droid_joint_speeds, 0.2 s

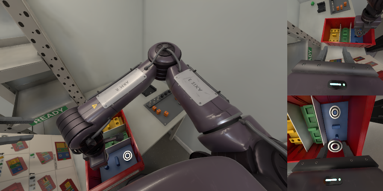R joints 105 0 -101 113 -70 8 112, 299 87 150, 0 8 -100, -100 -2 0, 46. L joints 98 88 -72 119 -77 35 -136, 423 261 335, 22 -60 -77, -97 -7 -23, 50. Torso joints 788. Base. Head -24 45. Camera 129 -29 645, 64 -29 -71, -41 -91 0

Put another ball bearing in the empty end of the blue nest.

[-0.08, -0.30, -0.08, -0.19, 0.08, -0.09, 0.09, 0.67, 0.00, -0.01, 0.00, 0.00, 0.00, -0.01, 0.01, 0.55, 0.000, 0.000, 0.000, 0.00, 0.00, 0.00]
